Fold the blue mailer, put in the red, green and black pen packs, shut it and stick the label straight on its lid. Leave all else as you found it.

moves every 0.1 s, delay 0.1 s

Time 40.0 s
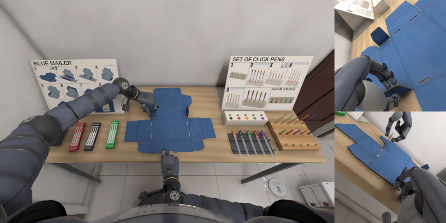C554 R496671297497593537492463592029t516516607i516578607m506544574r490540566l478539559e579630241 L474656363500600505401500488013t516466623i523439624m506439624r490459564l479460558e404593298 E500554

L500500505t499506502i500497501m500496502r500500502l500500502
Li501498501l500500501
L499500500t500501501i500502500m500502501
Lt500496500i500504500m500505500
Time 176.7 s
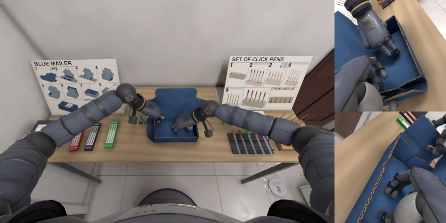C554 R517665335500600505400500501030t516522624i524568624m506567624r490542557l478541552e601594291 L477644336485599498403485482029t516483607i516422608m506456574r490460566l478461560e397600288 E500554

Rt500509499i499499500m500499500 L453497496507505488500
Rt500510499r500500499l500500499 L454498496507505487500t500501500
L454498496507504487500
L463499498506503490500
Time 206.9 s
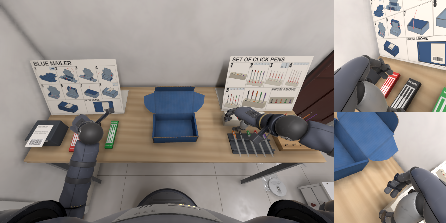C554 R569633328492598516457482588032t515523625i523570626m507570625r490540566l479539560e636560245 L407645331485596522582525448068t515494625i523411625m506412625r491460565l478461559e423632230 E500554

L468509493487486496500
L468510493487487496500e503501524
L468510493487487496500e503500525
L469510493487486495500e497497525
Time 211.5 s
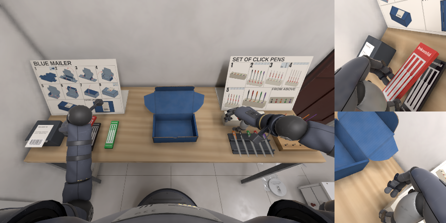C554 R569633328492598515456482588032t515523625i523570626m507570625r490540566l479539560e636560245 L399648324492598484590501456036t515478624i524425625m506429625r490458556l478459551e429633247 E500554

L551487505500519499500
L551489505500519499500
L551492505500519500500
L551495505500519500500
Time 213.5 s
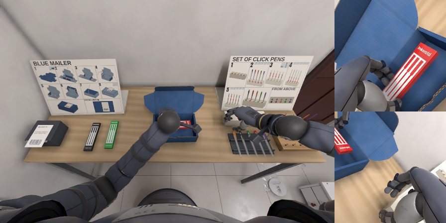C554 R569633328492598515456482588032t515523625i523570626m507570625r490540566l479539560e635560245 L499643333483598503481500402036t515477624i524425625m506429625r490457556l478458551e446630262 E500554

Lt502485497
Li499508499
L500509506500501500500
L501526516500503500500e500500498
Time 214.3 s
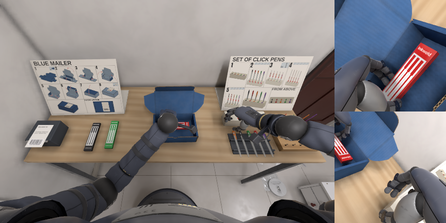C554 R569633328492598515456482588032t515523625i523570626m507570625r490540566l479539560e636560245 L500657339483598503478499402036t515478624i524425625m506429625r490457556l478458551e445631261 E500554

L500514499t501489498i499505499m500505499
Lt501500500i500499500m499500500
L500502500t501502500i500498500m500499500
Lt501503500i500497501m500497500
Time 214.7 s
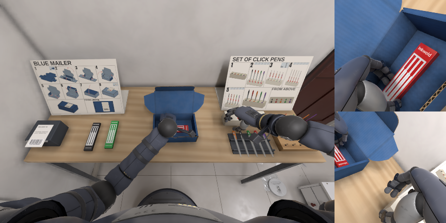C554 R569633328492598516456482588032t515523625i523570626m507570625r490540566l479539560e636560245 L500664340483599504478500402037t515479624i524425625m506428625r490457556l478458551e445631259 E500554

Lt500502500i500495501m500496500
hold
L499502500t500501500i501495500
Li501494500
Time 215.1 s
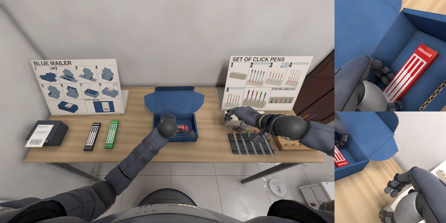C554 R569633328492598516456482588032t515523625i523570626m507570625r490540566l479539560e636560246 L500664340483599504478501402043t515482624i523424626m506424625r490457556l478458551e445631259 E500554

hold
Li501494500
Li501494500
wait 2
L500479500
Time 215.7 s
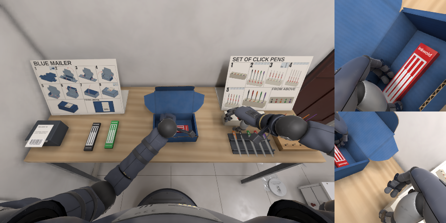C554 R569633328492598516456482588032t515523625i523570626m507570625r490540566l479539560e636560246 L500664340484599504478501402046t515483624i524420625m506424625r490457556l478458551e444631259 E500554

L498457500t500505500i500493500m500495500r500501502l500501501
R500500500 L491448500500495500500t500512500i499491500m500488500r500502504l500501504
L482455499500490499500i499495500r500501503l500501503
L474468498500485498500i500499500r500501506l501501505
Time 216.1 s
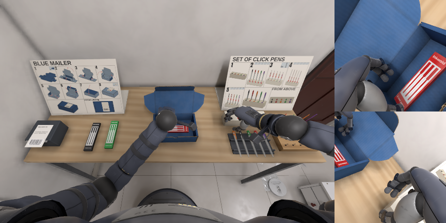C554 R569633328492598515456482588032t515523625i523570626m507570625r490540566l479539560e636560245 L497648339484599504483501402061t515490625i524411625m506417625r490459558l478459553e446630262 E500554

L469480498501482498500
L467488497501481499500i500501500m500499500r500500504l500500503
L466491497501481499500r500500502l500500502
L467495497501482499500r500500502
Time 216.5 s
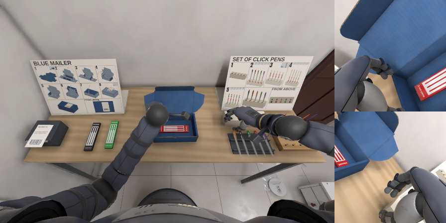C554 R569633328492598515456482588032t515523625i523570626m507570625r490540566l479539560e636560245 L484639338486599501508502400068t515495624i524411625m506412625r490459564l478460557e445630261 E500554

L467498498501482498500
L466500498501481498500r500500502l501500501
L466503497501481498500
L467505497501481499500
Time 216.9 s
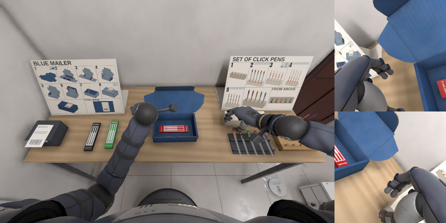C554 R569633328492598515456482588032t515523625i523570626m507570625r490540566l479539560e636560245 L470639337490599499535503406068t515495624i524411625m506412625r490459566l478460559e443631258 E500554

L467507497501481499500l500501501
L467508498501481499500
L467510497501482498500
L467511497501482498500
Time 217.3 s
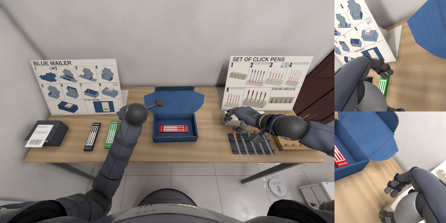C554 R569633328492598516456482588032t515523625i523570626m507570625r490540566l479539560e636560245 L456642336493600498560503420068t515495624i524411625m506412625r490459566l478461560e442632254 E500554

L467511497501481498500
L467511497501481499500
L467512497501481499500
L467512497501481498500
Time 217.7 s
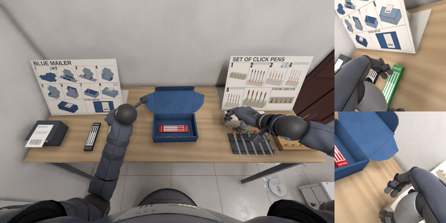C554 R569633328492598516456482588032t515523625i523570626m507570625r490540566l479539560e636560245 L442647335496600498579502439068t515495624i524411625m506412625r490459566l478461560e441633251 E500554

L467512497501482498500
L467512497501482499500
L469511497501483499500
L481507498501489499500
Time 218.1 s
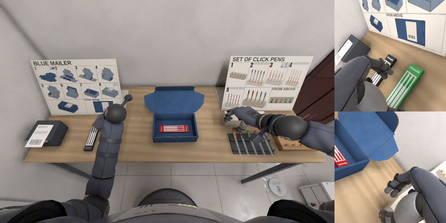C554 R569633328492598516456482588032t515523625i523570626m507570625r490540566l479539560e636560245 L428652334499600499593500463068t515495624i524411625m506412625r490459566l478461560e440633250 E500554

L493502500
hold
hold
hold
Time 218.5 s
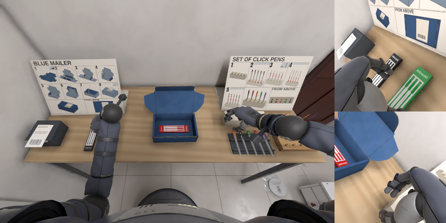C554 R569633328492598516456482588032t515523625i523570626m507570625r490540566l479539560e636560245 L424653334500600500595500469068t515495624i524411625m506412625r490459566l478461560e440633250 E500554

hold
L500515500t500499500i500501500m500501500
L501528500t500493500i500504500m500504500r500500499l501500499
L501531500500499500500t500497500m500503500r500501500
L500524500t500494500i500504500m500503500r500500499
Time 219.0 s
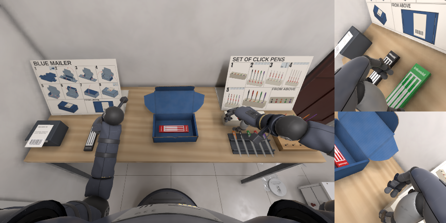C554 R569633328492598516456482588032t515523625i523570626m507570625r490540566l479539560e636560245 L425659334500600499595500469066t515493624i524413625m506413625r490459566l478461560e440633248 E500554

L500514500t500487499i500508500m500507499r500500497l500499498
Lt499500500i500501500m500501500r500500501l500500501
Lt500502500r500500501l500500501
L499501500t500498500i500504500m500503500
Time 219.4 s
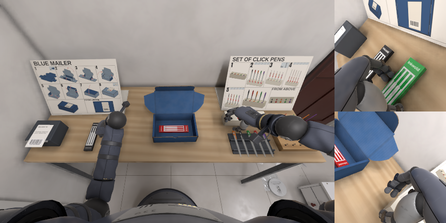C554 R569633328492598516456482588032t515523625i523570626m507570625r490540566l479539560e635560246 L425665334500600500595500470051t515485624i524419625m506419625r490460564l479461558e441634247 E500554

Lt500489500i500512500m500512500
Lt500489500
Lt500489500i500512500m500511500
Lt501497499i500501500m500499500
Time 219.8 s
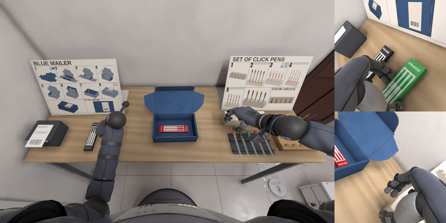C554 R569633328492598516456482588032t515523625i523570626m507570625r490540566l479539560e636560245 L425665334500600500595500470041t515482625i524426625m506427625r490460566l479461560e441634247 E500554

Lt501488498i499505499m500501499r500500498l500499498
Lt502479495i498508498m500504498r500500497l501500497
Lt502477495i498510498m500507498l501500497
Lt503477494i498514497m500509497r500500497l501499497
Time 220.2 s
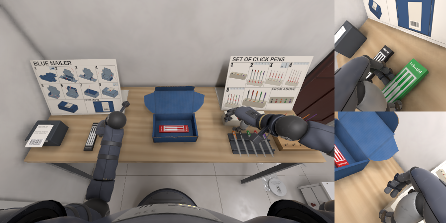C554 R569633328492598516456482588032t515523625i523570626m507570625r490540566l479539560e636560245 L425665334500600500595500470037t514480624i524426626m506429624r490460564l478461558e441634247 E500554

Li499515497m500510497r500500497l501499497
hold
Lr500500497l500500498
hold
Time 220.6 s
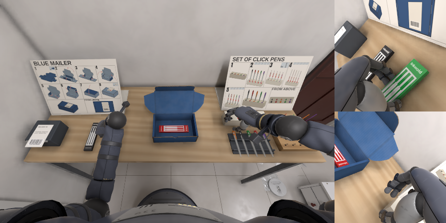C554 R569633328492598516456482588032t515523625i523570626m507570625r490540566l479539560e636560245 L425665334500600500595500470036t514479624i524427625m507430624r490460561l479460554e441634247 E500554

L500499500r500499497l500500498
L502486500499502500500
L505473501500504500500
L514473501500510500500r500499498l500499499
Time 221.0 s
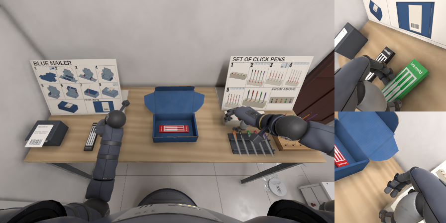C554 R569633328492598515456482588032t515523625i523570626m507570625r490540566l479539560e636560245 L425661334500600500595500468036t514479624i525427626m507430624r490459558l479460552e441634247 E500554

L524481501500515500500
L529488501500518500500
L529491500500519499500t504477495r499499499l500499499
L530490498500520499500
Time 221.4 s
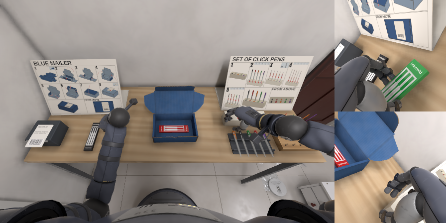C554 R569633328492598515456482588032t515523625i523570626m507570625r490540566l479539560e636560245 L435654334500600500585500448036t514479624i525427626m507430624r490458556l478459551e441634247 E500554

L532485496500520500500
L536477493500519500500
L539473490500518500500
L542478493500519499500
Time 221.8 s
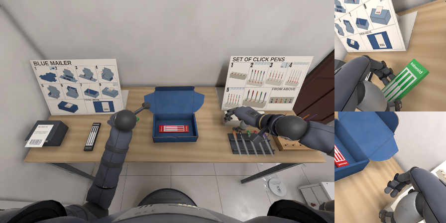C554 R569633328492598515456482588032t515523625i523570626m507570625r490540566l479539560e636560245 L450646332500600500567500426036t515479625i525427626m507430624r489458556l478458551e440634245 E500554

L542487497499519499500
L542494500499519500500
L542498501500519500500
L542500503500520499500
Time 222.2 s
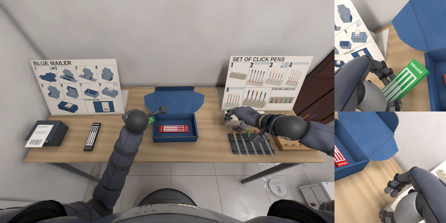C554 R569633328492598515456482588032t515523625i523570626m507570625r490540566l479539560e636560245 L468641330499600499544500410036t515479625i525427626m507430624r489458556l478458551e443633248 E500554

L542501504500520499500
L542502504500519499500
L542503504500519499500e500497515
L541503504500519499500e499496518
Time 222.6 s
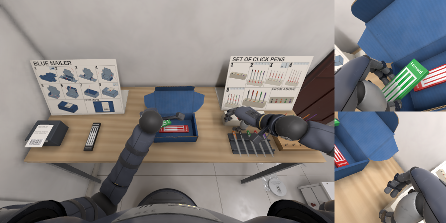C554 R569633328492598516456482588032t515523625i523570626m507570625r490540566l479539560e636560245 L486642332500600500516500401036t515479625i525427626m507430624r489458556l478458551e446633252 E500554

L541503505500519500500e508496513
L541503504500519499500e523497503
L537503503500517499500e529498495
L522502502500510499500e519499495
